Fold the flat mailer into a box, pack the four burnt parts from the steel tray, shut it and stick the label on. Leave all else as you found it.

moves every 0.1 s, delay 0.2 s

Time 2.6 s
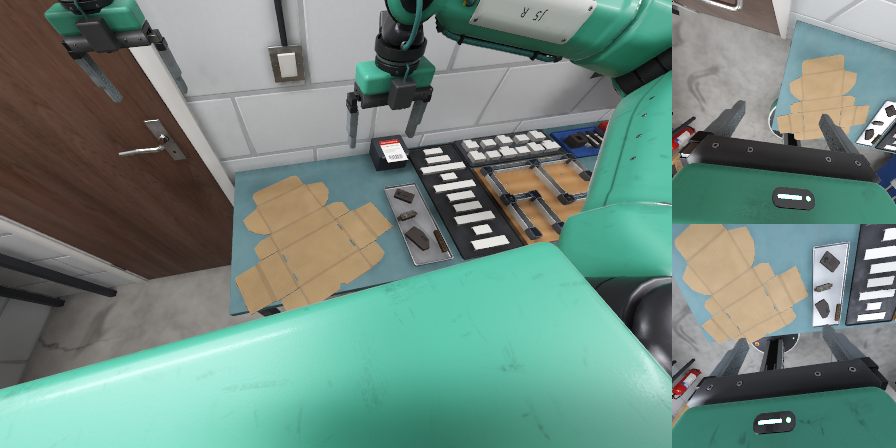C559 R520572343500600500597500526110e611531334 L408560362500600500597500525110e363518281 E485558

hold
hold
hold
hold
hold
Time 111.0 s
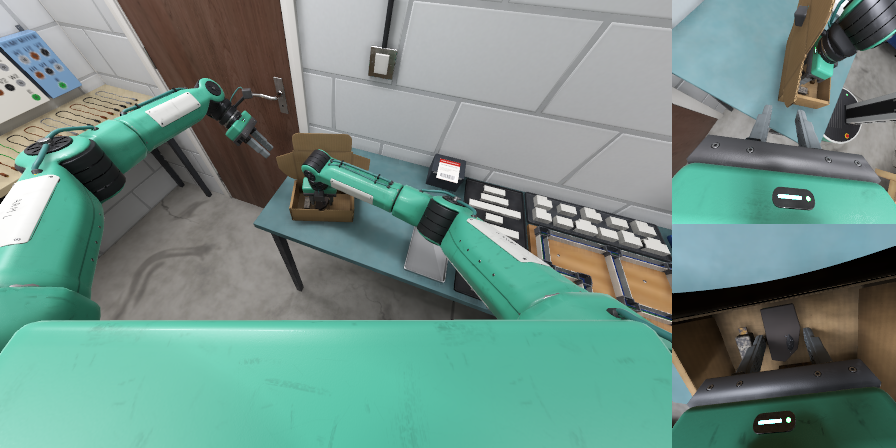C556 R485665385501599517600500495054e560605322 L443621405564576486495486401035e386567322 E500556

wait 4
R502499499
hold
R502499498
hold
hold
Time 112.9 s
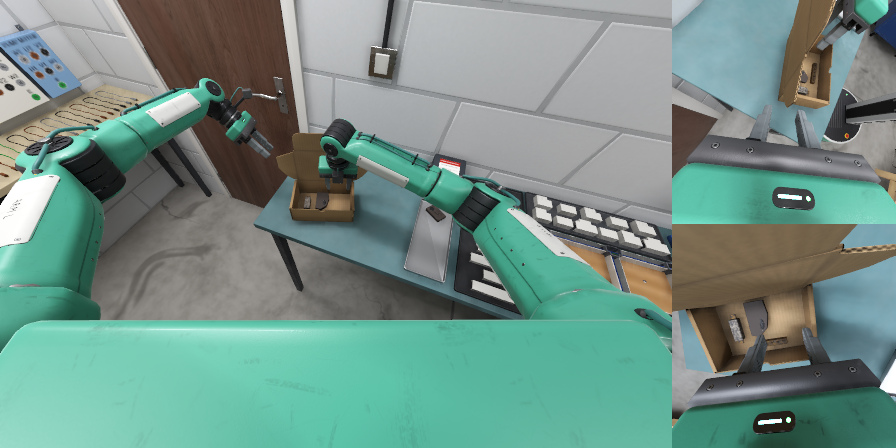C556 R509639378501598518600500497054e588598321 L443621405564576486495485401035e385567322 E500556

R563497488499489500500e555492476
R564497490500488500500e553488474
R564498493500488500500e548488472
R563499496500489500500e543488471
R563499499500489500500
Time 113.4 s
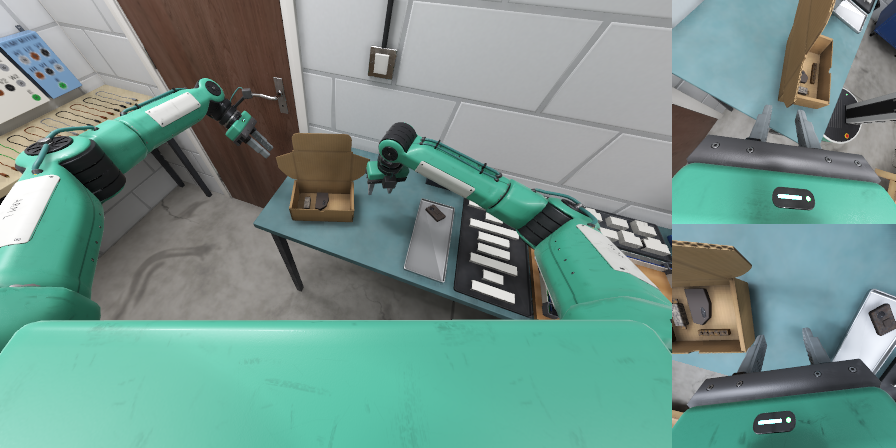C556 R540638373497598517599500515054e618594306 L443621405564576486495485401035e385567322 E500556

R563500500500489499500
R563502501500489499500
R560507501500488500500
R549519501500488500500
R534531500500489500500
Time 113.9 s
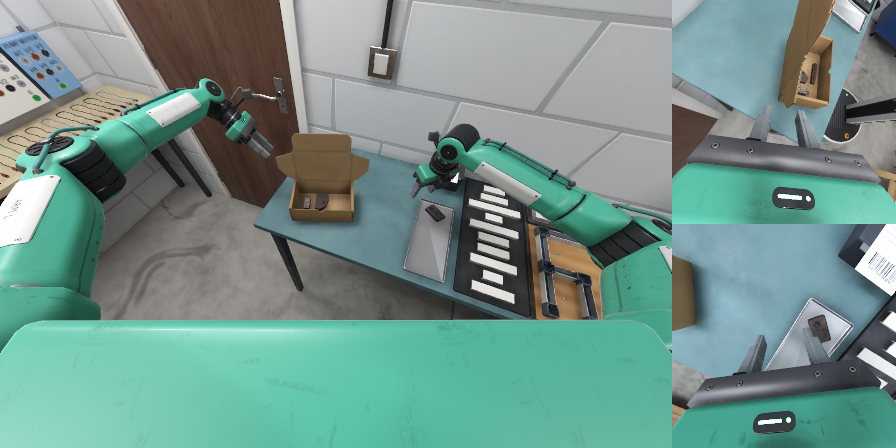C556 R577639373493598516592500538054e637587290 L443622405564576486495486401035e385567322 E500556

R518531500500493499500
R507523500500497499500
R500512499
hold
hold
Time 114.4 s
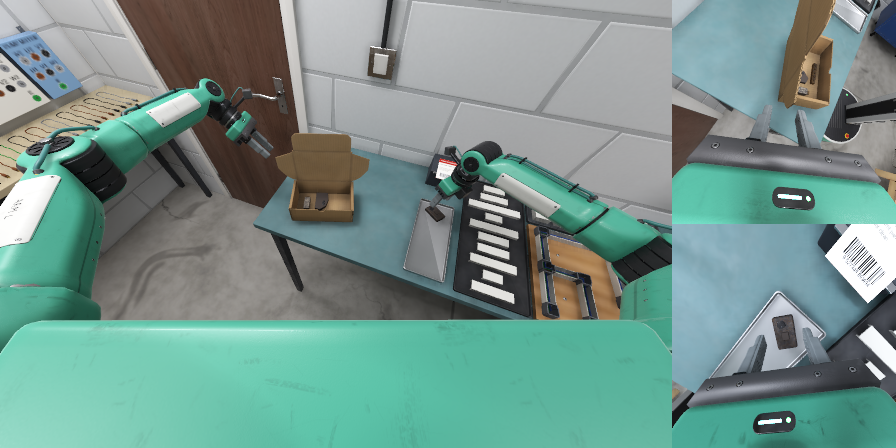C556 R587652374492599515587500549054e639590285 L443622405564576486495485401035e385567322 E500556

hold
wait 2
R499499500
R498499500
hold
hold
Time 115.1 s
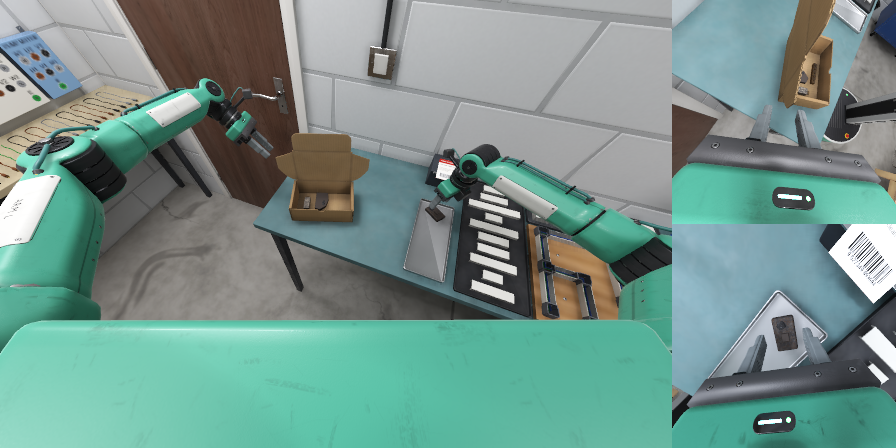C556 R587653374492599515587500548054e638590285 L443622405564576486495485401035e385567322 E500556

hold
R502507494500499500503
R504516489500498500500e503501495
R504521489
R503521492500499500500
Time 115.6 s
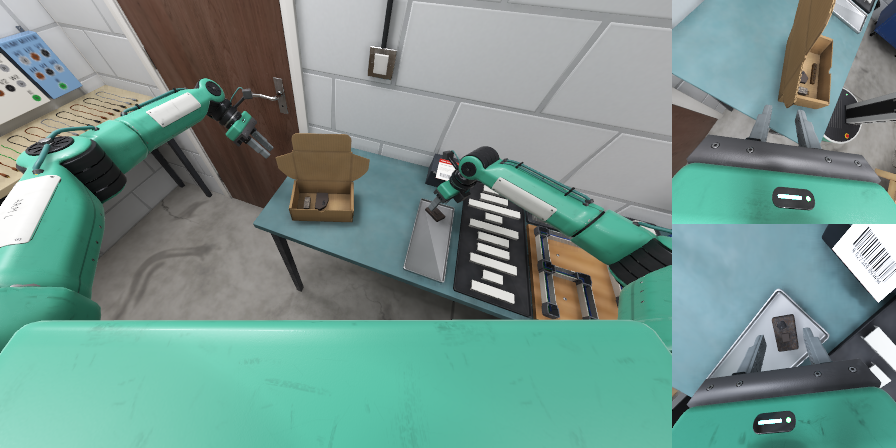C556 R587656372492599515587500550057e639590284 L443622405564576486495485401035e385567322 E500556

R501518495
R500513498
R499507499
hold
hold
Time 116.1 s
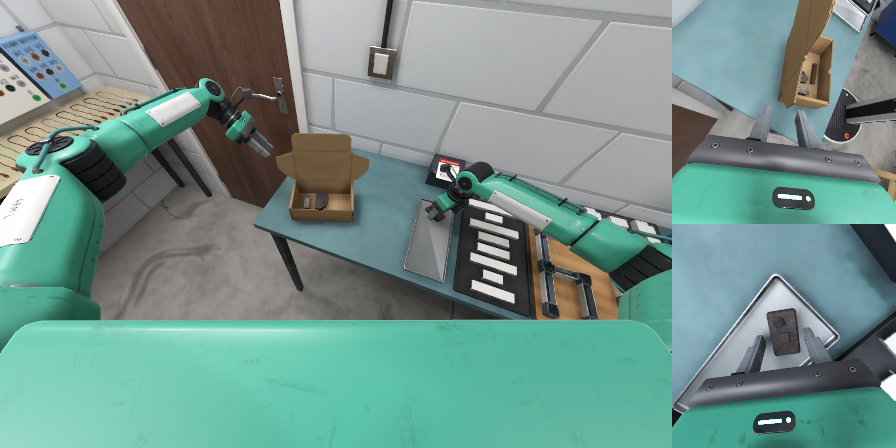C556 R588665370491599515586500551057e639592283 L443621405564576486495485401035e385567322 E500556

R500498499500500500496
hold
R500499499501500500496
hold
R500499499500500500496
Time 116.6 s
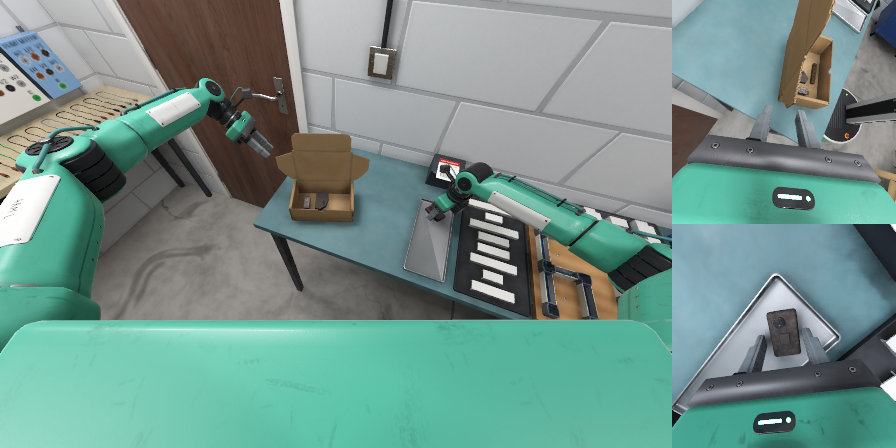C556 R588665370491598515586500551049e639592282 L443621405564576486495485401035e385567322 E500556

hold
R499499499500500500496
hold
R499499499500500500496
hold
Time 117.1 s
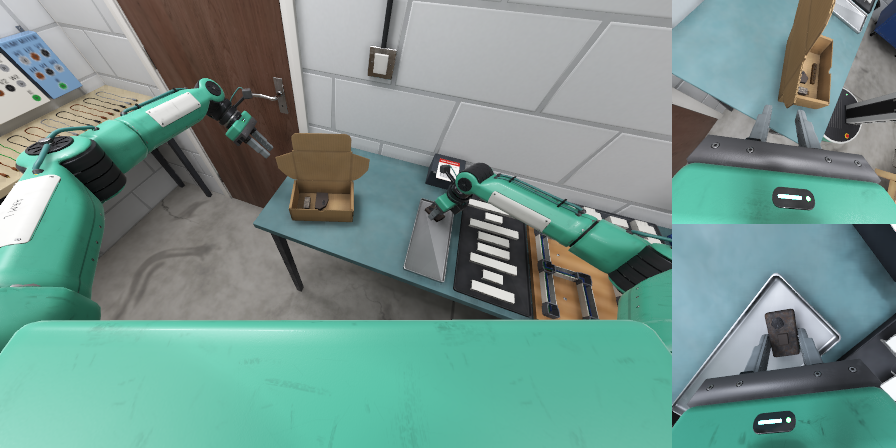C556 R588665370491598515586500551040e639592282 L443621405564576486495485401035e385567322 E500556

R500499499500500500496
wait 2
R500481499
R498462499500501500500
R490449499500505500500
R480446500500510500500
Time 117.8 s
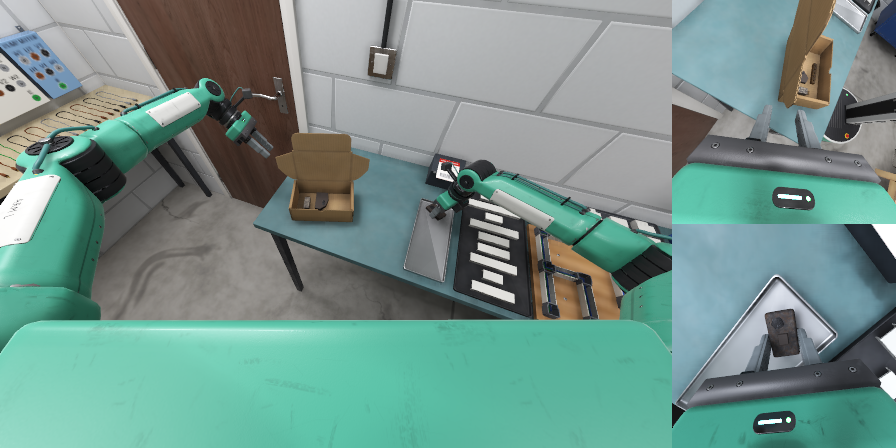C556 R588657370491599515587500550039e640590282 L443621405564576486495485401035e385567322 E500556

R465455501500512500500
R450469502500513500500e479502530
R440484502500514500500e471508535
R437493502500514500500
R437498502500513500500
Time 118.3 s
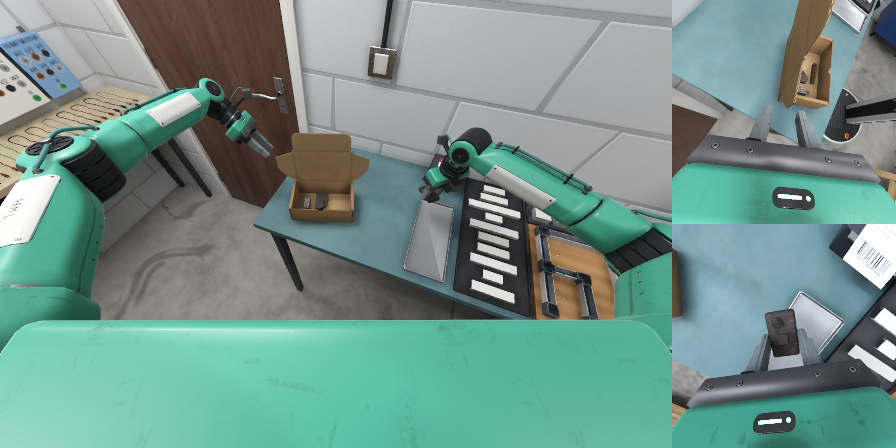C556 R564638371496599517596500527039e633588294 L443621405564576486495485401035e385567322 E500556

R438499503500513500500
R438499505500514500500
R438499507501514500500
R439499510501511501500e446506530
R439500512500508501500e444502528
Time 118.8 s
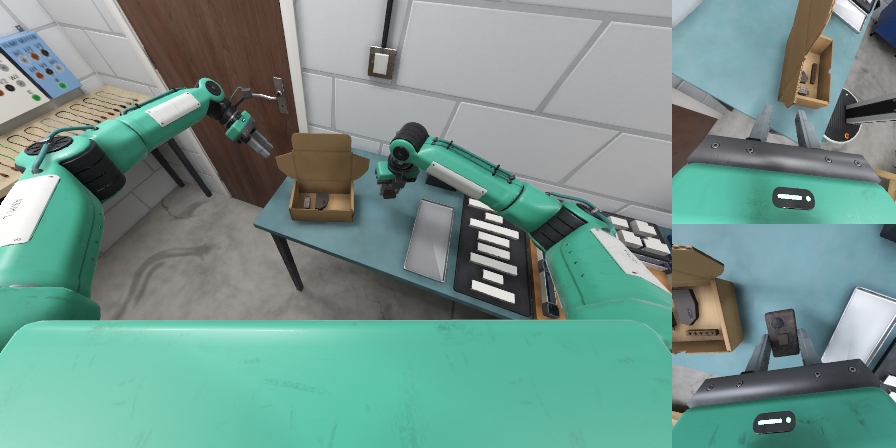C556 R533637374500599517600499504039e609596312 L443621405564576486495486401035e385567322 E500556

R440500514500505500500e442500525
R443504514e444500520
R456521514
R472539513
R489549509
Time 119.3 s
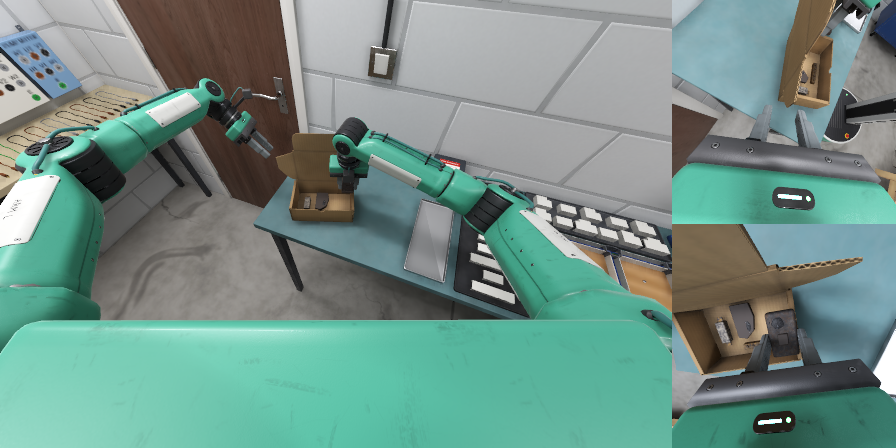C556 R502644383502599516600499495039e581597323 L443622405564576486495486401035e386567322 E500556

R499549504
R504539501
R503526499
R502513499
R501504499500500500510
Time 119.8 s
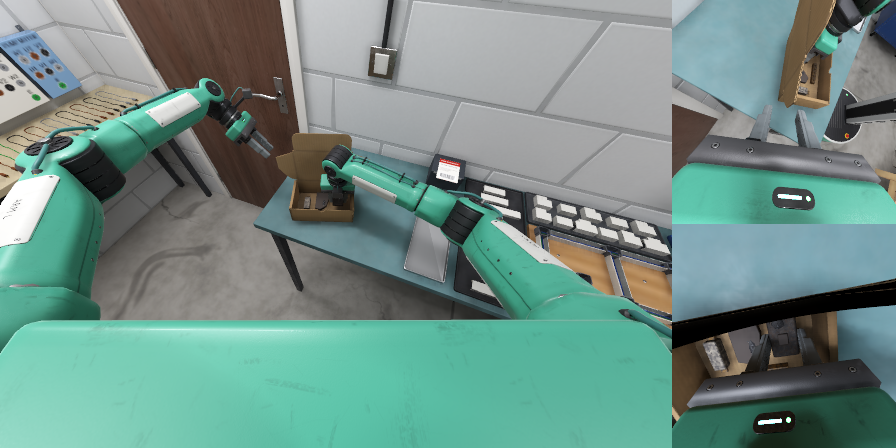C556 R500664385501599517600500496039e574606320 L443622405564576486495486401035e385567322 E500556

R502499499500500500507
hold
hold
hold
hold
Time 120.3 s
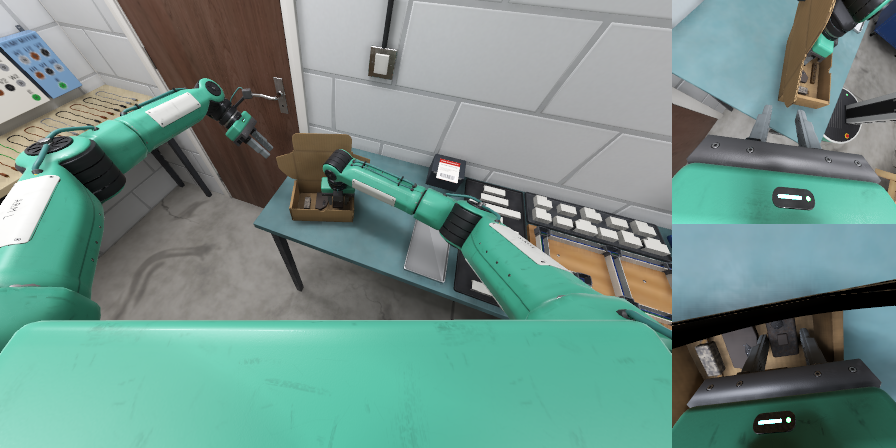C556 R500665385501599517600500496046e574606319 L443622405564576486495485401035e386567322 E500556

hold
hold
R502499499
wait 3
R501483497e503492505
R501466496e506486508
R501454496e506482509
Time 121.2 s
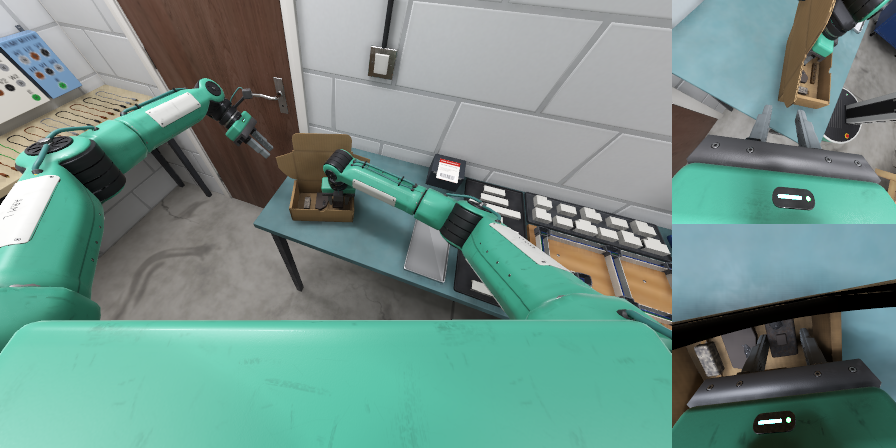C556 R500660384501598517600500496046e575605320 L443621405564576486495485401035e386567322 E500556

R504452495501498501496
R514454492503490503500
R526461489505481505496
R538471487507471508500
R545478485509464510497
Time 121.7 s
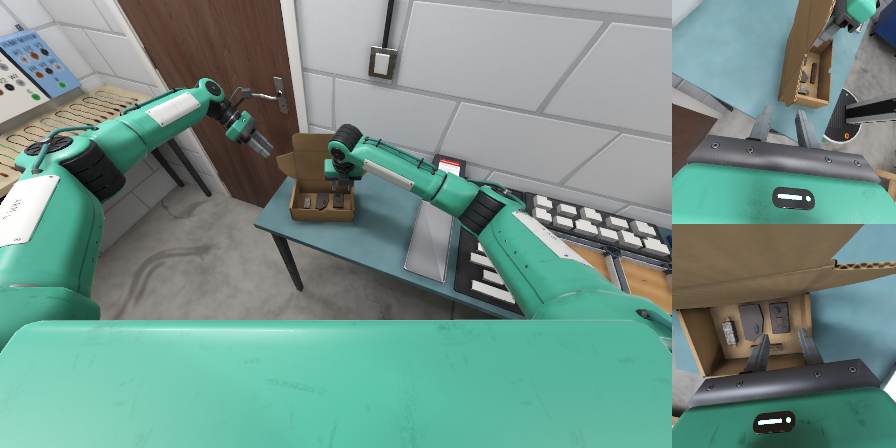C556 R506639381494598521599503510038e588597321 L443622405564576486495485401035e386567322 E500556

R547481486510462511500
R546481490510461511500
R540480505510461511500
R531479521510461511500
R516483534510461510500
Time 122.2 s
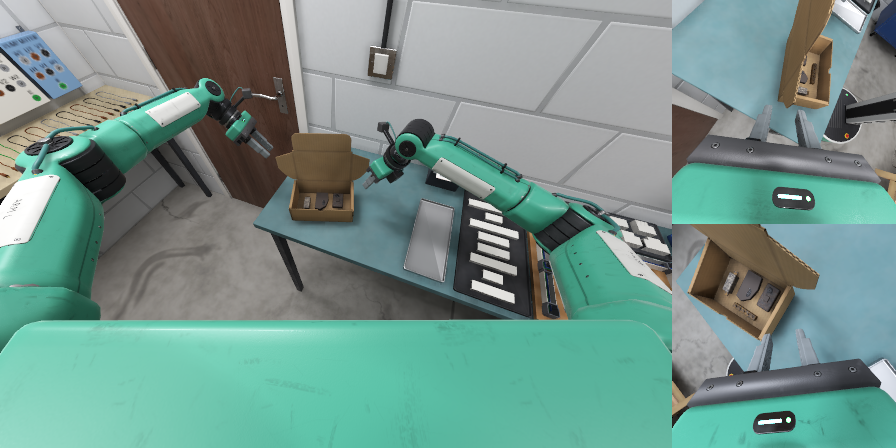C556 R528628377459589522567512573035e620593305 L443621405564576486495486401035e385567323 E500556

R502488540510462510500
R495491535509467509500
R495494524508475507500
R497496511505486504500
hold
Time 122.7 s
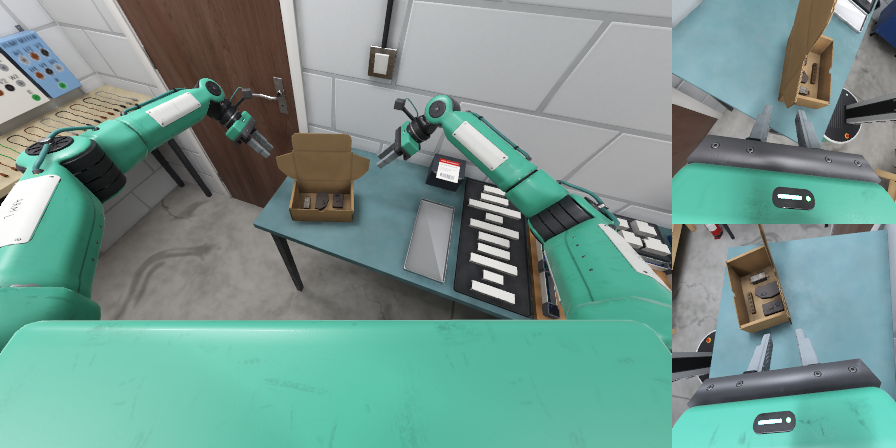C556 R532622395436577502508505600035e611592312 L443622405564576486495485401035e385567322 E500556

hold
hold
hold
hold
R499500499
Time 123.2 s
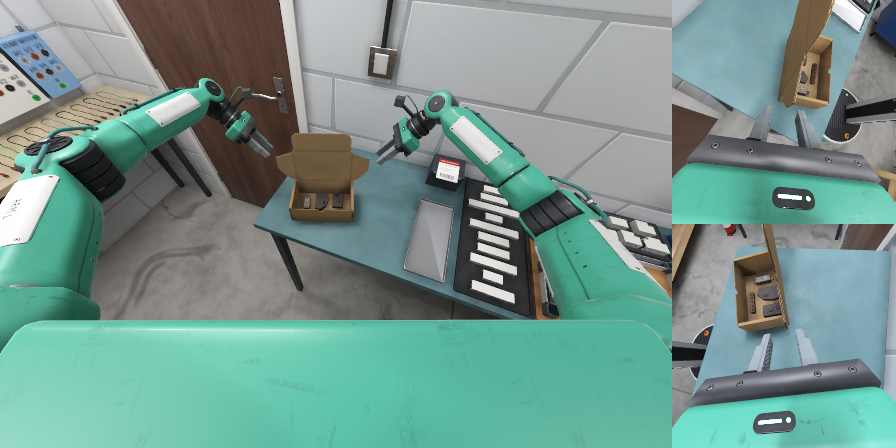C556 R532622396435576500504503600035e610592313 L443621405564576486495486401035e385567322 E500556

R499500499
R499499499
hold
hold
hold
R494507499 L506506493502500500500
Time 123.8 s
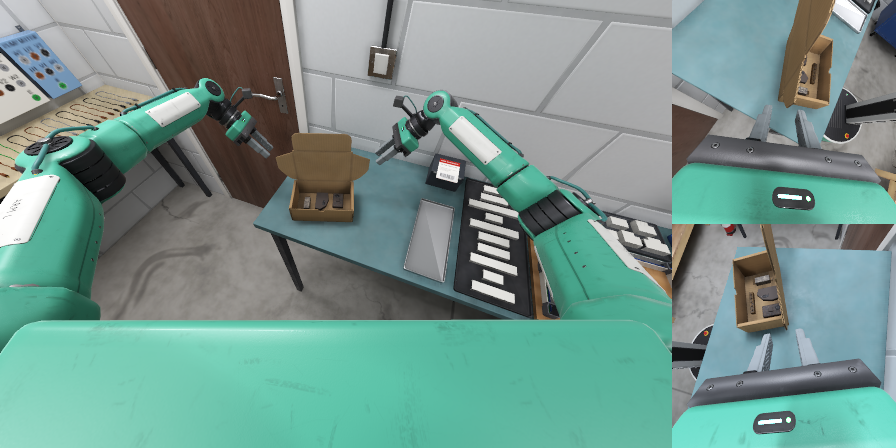C556 R531622396436576500504503600035e609592313 L443621405564576486495485401035e385567322 E500556

R487515499e489504505 L512513488504500500500
R482520499 L515519488505500500500
R483520499 L516520492506499500500
R486517499 L515517495505499500500e501508499
R490512499 L511511498505500500500e503505501
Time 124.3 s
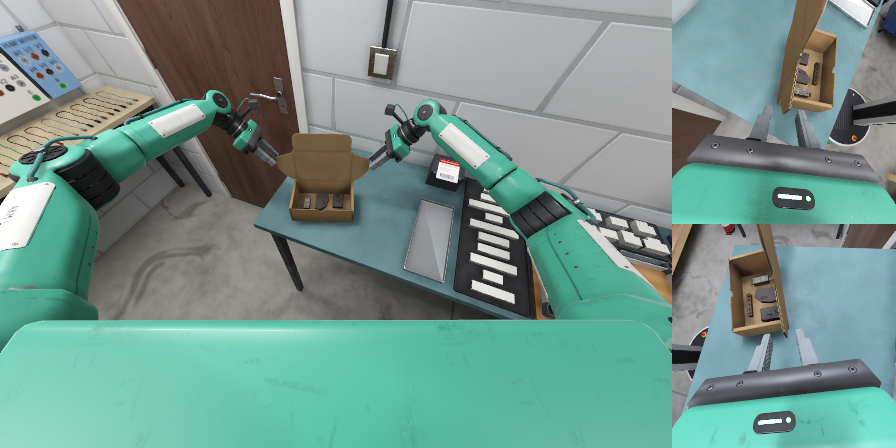C556 R524631396435576500504503600035e605595314 L450630401564577492496493400035e381571319 E500556

R494506499 L506505498e503503501
R498501499500500499497 L502502498501500500497
R501499499
R501499499500500500497 L500499499500500500497
R501499498500500500497
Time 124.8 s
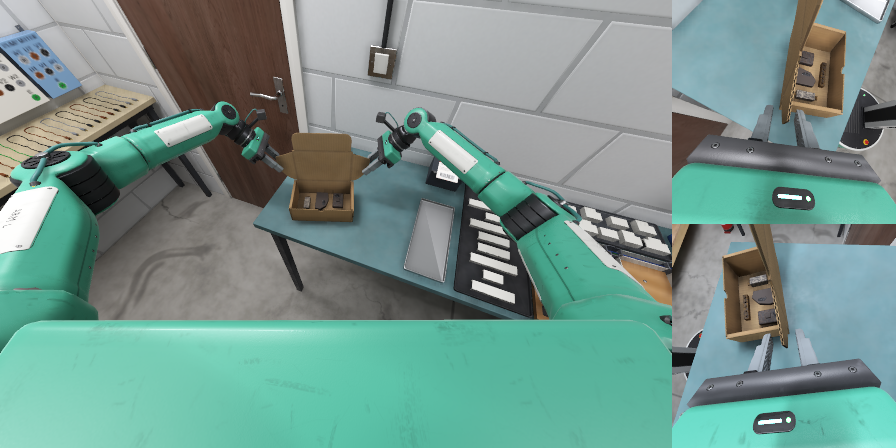C556 R521633397436577500504503600032e603596315 L452633400564577495496497400032e381571319 E500556

R500498499500500500497 L501499498500500500497
R500499499500500500497
R500499499500500500497 L500498499500500500497
R501499498500500500497
R501499499500500500497 L500499499500500500497
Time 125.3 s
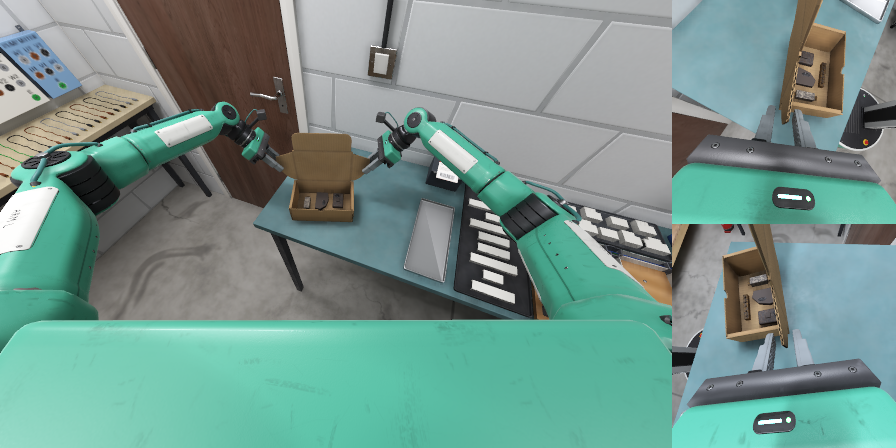C556 R522633396436577500504504600025e603596315 L452633400564577495496497400023e381571319 E500556

R500499499500500500497 L500499498
R500499499501500500497 L500499498500500500497
R500499498501500500497
R501499498500500500497 L501499499500500500497
R500499499500500500497
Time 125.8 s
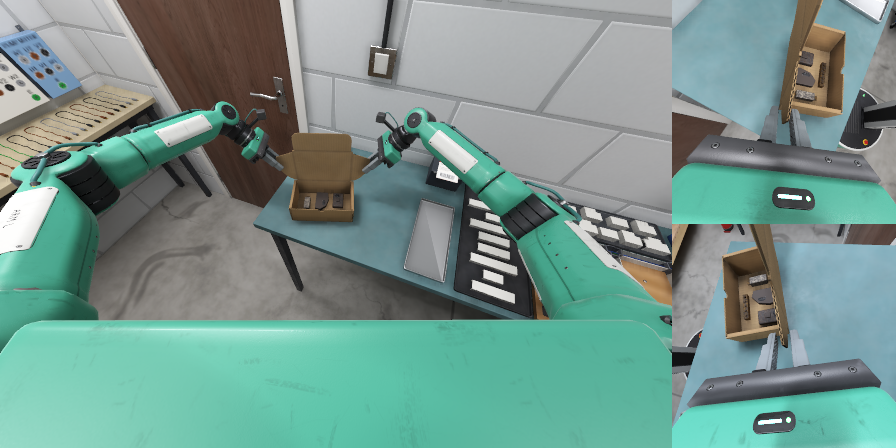C556 R522633396436577500504503600016e603596315 L452633400564577495496497400014e381571319 E500556

R500499499500500501497 L501499499500500500497
R500499499500500500497
R501499499500500500497 L500499498501500500497
R500498499500500500497
L500499499500500500497
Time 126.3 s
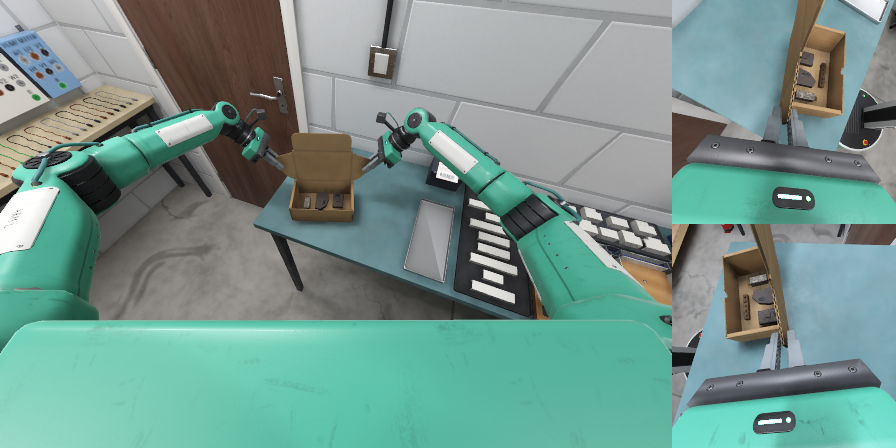C556 R522633396436577500504503600006e603596315 L452633400564577495496497400006e381571319 E500556

R500499499500500500497
hold
hold
R500499498500501500500 L500498498500498500500
R500499495500509500500 L500498495500490500507
R499499491501520499507 L501498491500480501500
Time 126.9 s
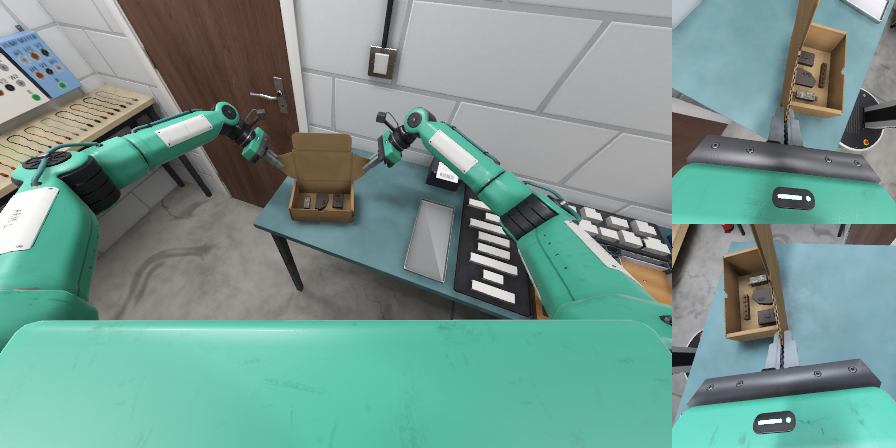C556 R522633397436577500504503600002e603596315 L452633400564577495496497400002e380571318 E500556

R498500487501530499500 L502499487501471501500e471487480
R496500485502535499500 L503499485502465501500e473475482
R495500487502531500500 L504499487502468500500e482472488
R495501490502524500500 L505499490502475500500
R495501493502521500500 L505500493502479500500
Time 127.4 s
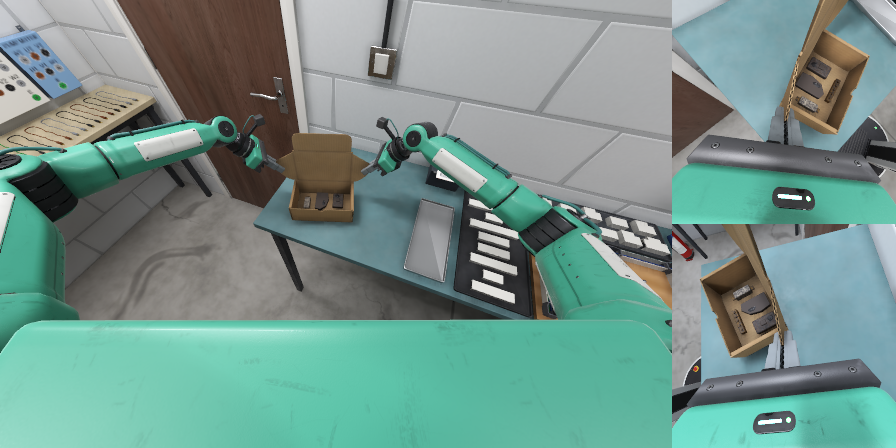C556 R520633392444577531549501587003e614600306 L453633395558577526542500409003e366562309 E500556

R495501492502520500500e497507498 L505500492502480500500e500488501
R494501492503520501500e492513497 L506500491502480499500e498507498
R493502492503522501500 L507501491503478499500e497522496
R492502493503523501500 L507501492503477498500e501529498
R492503493504523501500 L507502493504477498500
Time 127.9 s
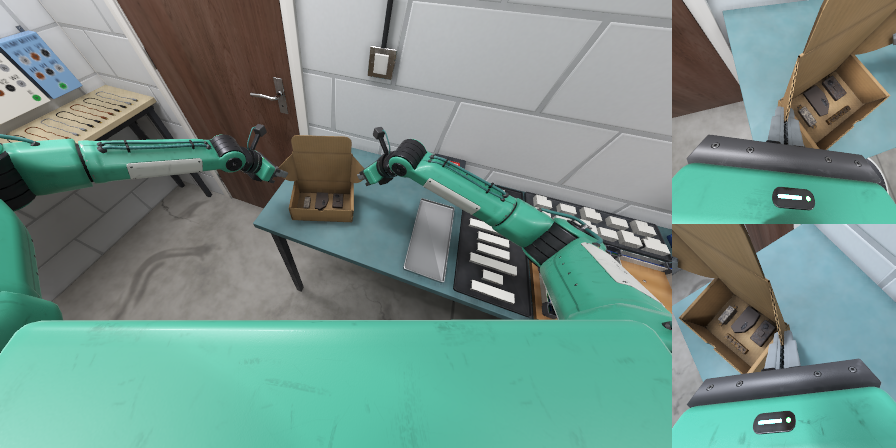C556 R517634387461574554579497561003e612606303 L456633391543575551574503433003e364560308 E500556

R491503493505525502500 L509503493505474498500
R488505492508532504500 L512504492507467496500
R487506491510536505500 L514505491510464494500e530543514
R488508491513533506500 L513506492514468493500e533541513
R491509492517524505500 L509508492517476494500e527538506
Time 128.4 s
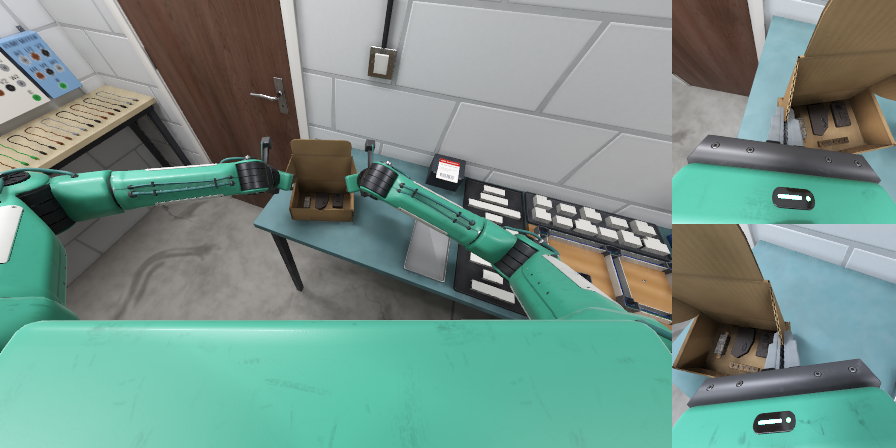C556 R512635384492565575599497513003e595621301 L461634387514566574598503479003e372579310 E500556

R496512491520511502500 L504511491520488496500e515534496
R500513491521503500500 L501512491522497499500e506528490
R501512492520500499500 L500511492520500500500e504523490
R501510495515500499500 L500509495515500500500
R501506497 L500505497508500500500
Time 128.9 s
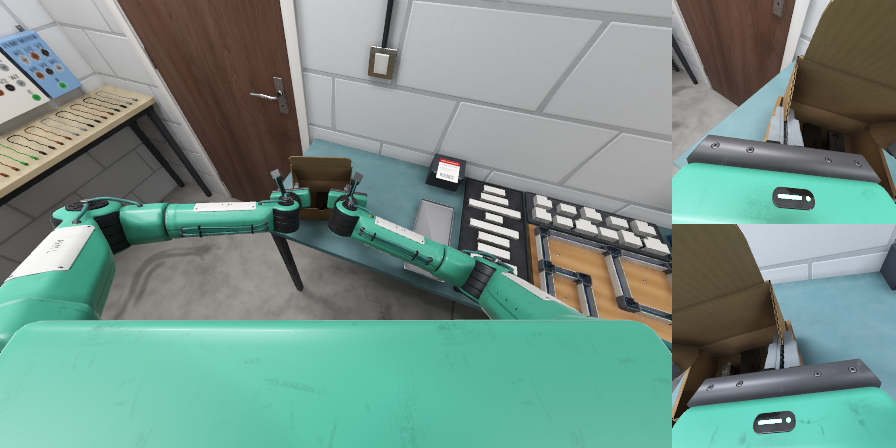C556 R509640380511536593599506485003e588631293 L464640383496536593600494506003e379596308 E500556

hold
hold
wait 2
L500500499500499500522
hold
hold
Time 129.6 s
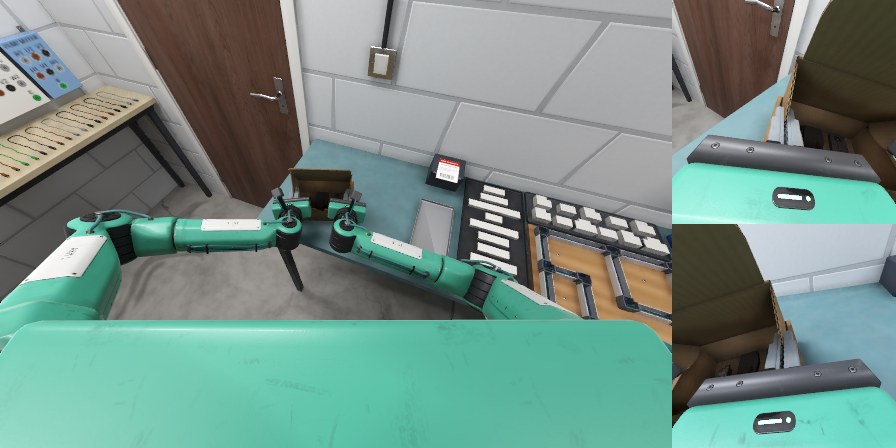C556 R509642379511526596599507486003e589632291 L464641382497526597600493505002e380599307 E500556

hold
L501498495
L500496485
L498493475
L495489470e489497493
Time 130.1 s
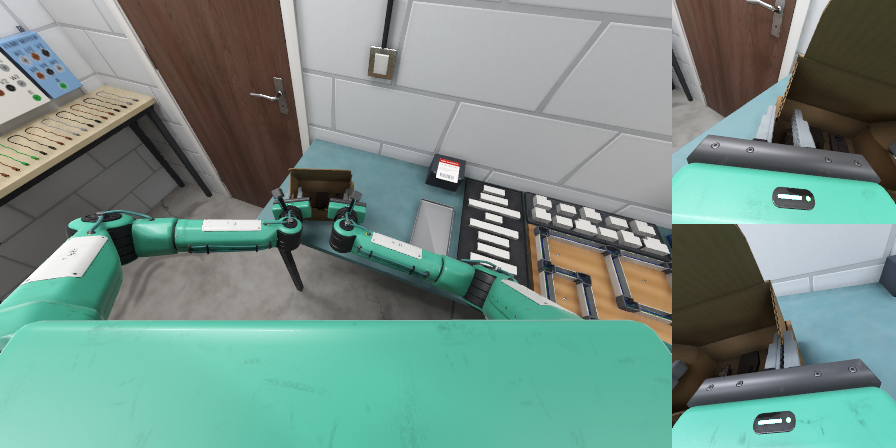C556 R509642379511526596599507486002e588632291 L463641379496526596600493506024e379599306 E500556

L490484475497504503500
L483476491489515510500
L479471505483523515500
L480471511480527517500e462428490
L485473512479528517500e472426493
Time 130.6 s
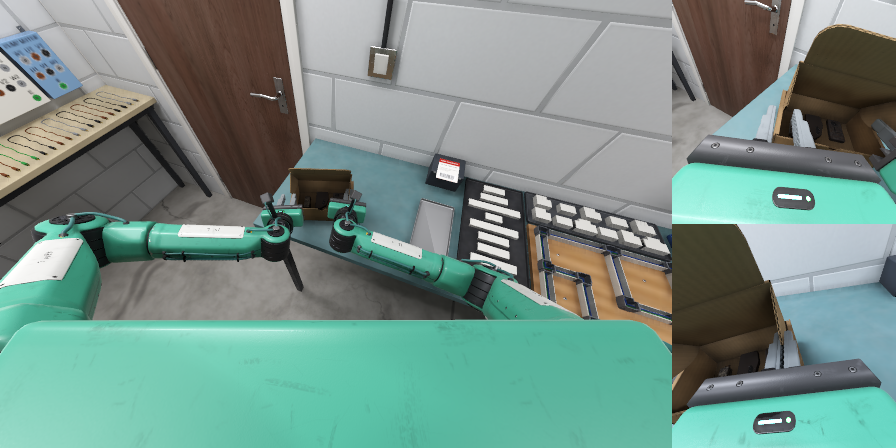C556 R509642379511526596599507486003e589632291 L456631372510540591599505487024e364584301 E500556

R501500499500500500500 L492475514481526516500e487434500
L498477516484523514500e501442509
L501480516484521513540
L504481517484521513500
L508482517484521513500e524466522
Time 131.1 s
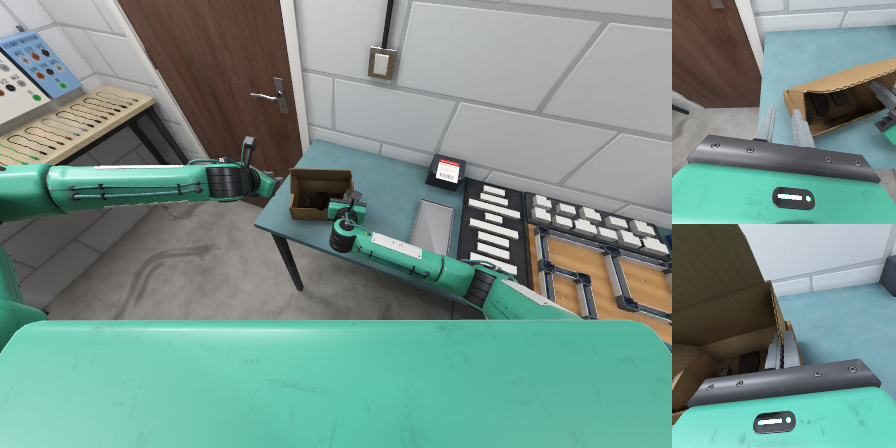C556 R509642379511526596599507487002e589632291 L452620380530572563578520440037e359550302 E500556

L511483517484521514500e527480524
R501500499 L518487514481525516500
L529488511478530519500
L539492504476534520500
L543498497475534521500
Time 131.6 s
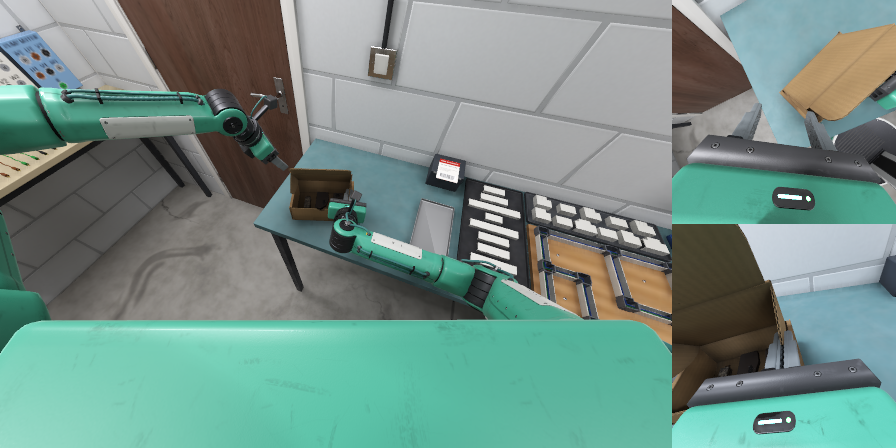C556 R509642379511526596599507486002e589632291 L458612388526593527543514411064e379537318 E500556

L542501493481527517500
L540501492488517510500e561504521
L537501493494508505500e547503513
L535501495e535504508
L531502495e527505506
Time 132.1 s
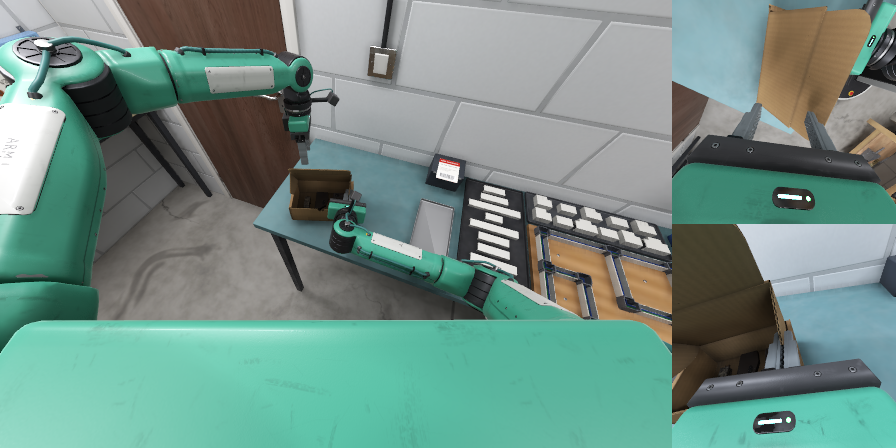C556 R509642379511526596599507487003e588632291 L481612387500599485496485401064e414538333 E500556

L525501496501500500500
L516500497
L507500498
hold
hold
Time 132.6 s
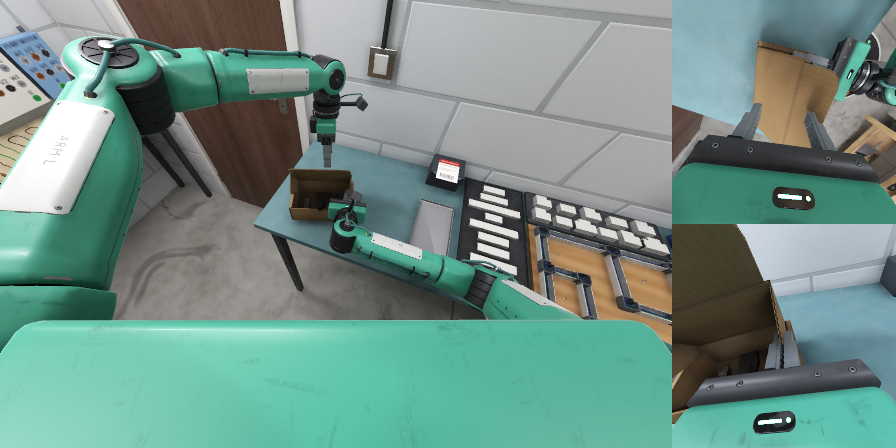C556 R509642379511526596599507487003e588632291 L493613385499599486496486401064e423539335 E500556

L499500498
L499504491
L499508485
L499510484
L499512486
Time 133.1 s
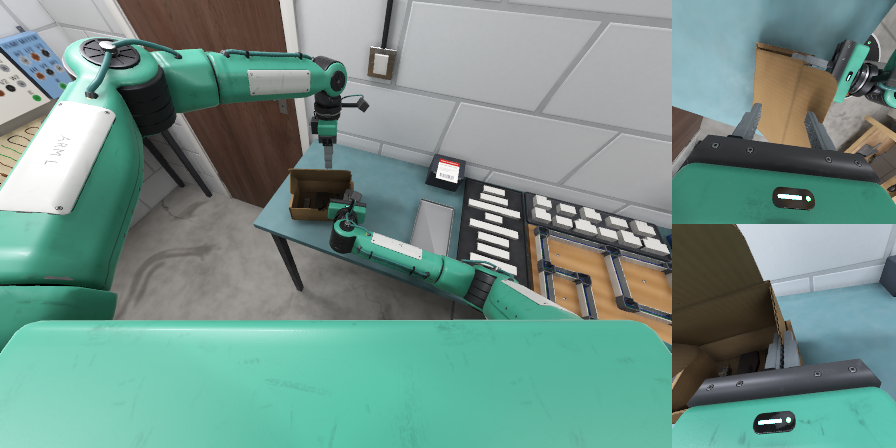C556 R509642379511526596599507487003e588632291 L493615382500599486496486401064e421539335 E500556

L499515489501500500500
L499519492502500500504e500506501
L499521496503500500500
R501497500500501500500 L500521500504500500504
R500497500 L500520504506500500500
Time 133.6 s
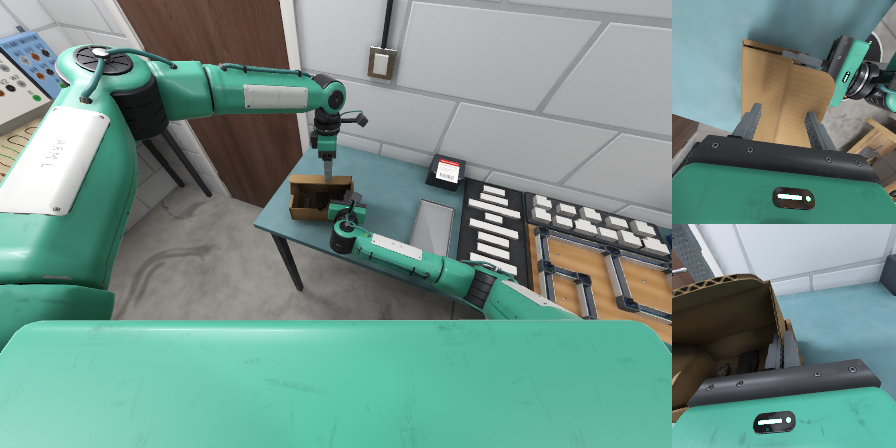C556 R509643379511526596599507487003e589632291 L493623378500599488496488401068e418541335 E500556

L499519506507500500500
L499516507507500500500
L499513506506501500491
L499509503505501500500
L500506502504500500487
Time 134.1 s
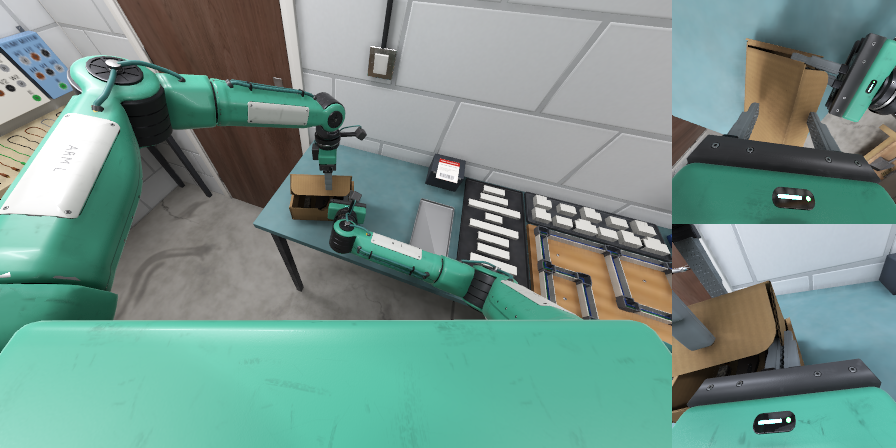C556 R509643379511527596599507486003e588632291 L493630381500600497496497400071e418545335 E500556

hold
R499499498501500500521
hold
hold
hold
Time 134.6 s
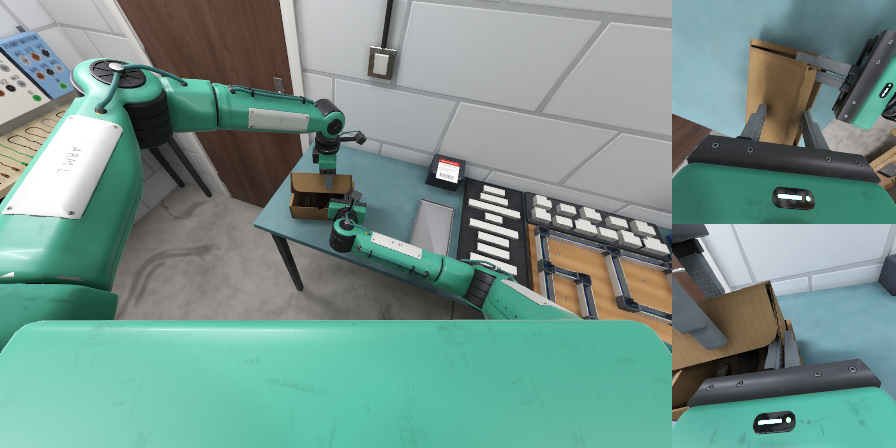C556 R509642379512526596599507486023e588632291 L493632382500600501496501400050e418545335 E500556

R500500496500500500506 L500502500502500500500
R500499482 L499505498507499500500
R502498468e509505489 L499508495512499500500e497491498
R517496468e522501486 L499511492517500500500
R534492477500500499500e535494485 L499513491520500500500
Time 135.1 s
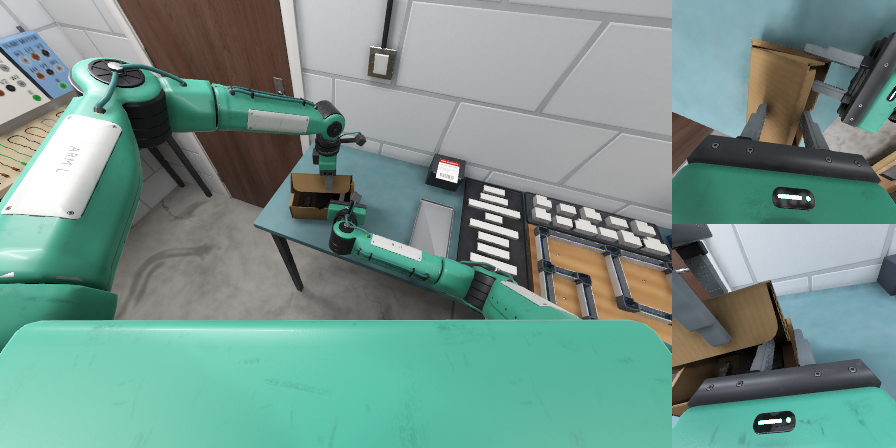C556 R509642374512526596599507486030e590634288 L493634381500600507496507400050e417543334 E500556

R546490489498499493500e543484490 L499515491522500500500
R551490499496497486500e546476496 L500517492522500500500e503503501
R553492504493496477500e546469501 L500516493520500499500e499518502
R553495505491495471500e543466503 L500514495515500499506e493528502
R549498505491495470500e538466502 L499510496493500500500e485534500
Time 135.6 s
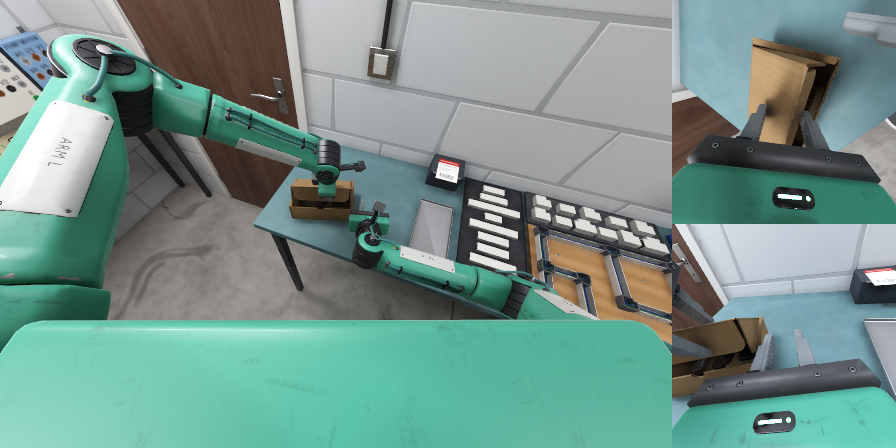C556 R530638367513529595599491489030e612624284 L492641377501590544496544411051e416541335 E500556

R546500504491495471500e532468500 L499504497470500501506e483541498
R546502505491495471500e529469498 L499502495464500501500e492538498
R549504506491494469500e529468496 L499503490469500500497
R552504506490494468500e527468495 L500505488477500500500
R553503505490494468500e524469493 L500505487484500500500
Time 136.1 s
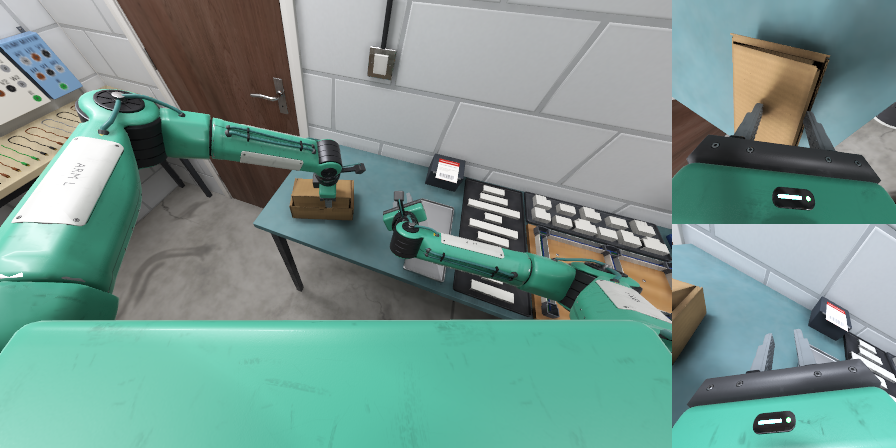C556 R559639370522535591575434507030e631606282 L492645374500599512496512401058e412558334 E500556

R552504506490494468500e520472493 L499505488488500500500
R550505510490494467500e515477495 L499505492490500500500
R544507519492495471500e508483501 L499505495492500500500
R535510529494496478500 L499504497492500500497
R523510530496498487500 L499502498494500499500
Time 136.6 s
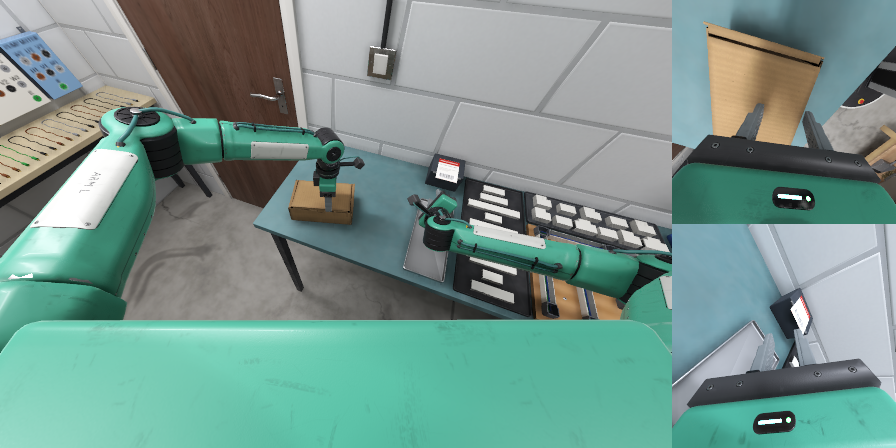C556 R585642375533535588529408526030e641592279 L492647371499600492496492400058e414562334 E500556

R513508524
R505503515
R501500505500500500500
hold
hold
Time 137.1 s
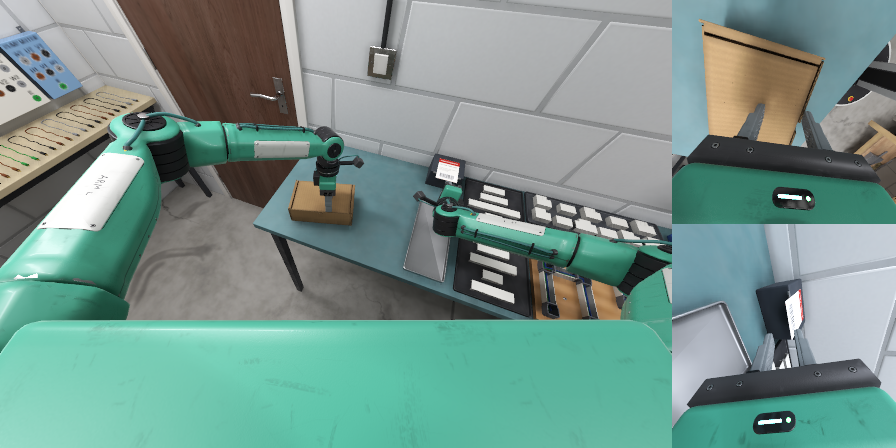C556 R595646387536534587513406532030e639592282 L492647370500599486496486401056e415563334 E500556

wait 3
R498499499
hold
hold
R500499500 L498499498
R503501507 L495488500501500500500
